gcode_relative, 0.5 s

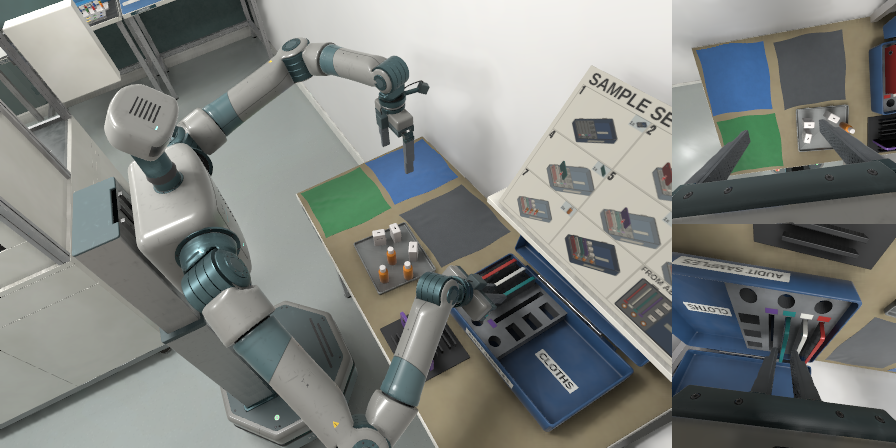R 654 -412 120, 69 4 -73, -6 100 0, 24. L 630 29 269, 0 0 -100, 0 -100 0, 128. Base. Camera 239 -775 1078, 13 63 -77, 90 -40 -18

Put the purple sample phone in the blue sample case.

T1 G91 G1 X-39.9 Y1.4 Z1.1 A0.1 B0.0 C12.4 S23.6
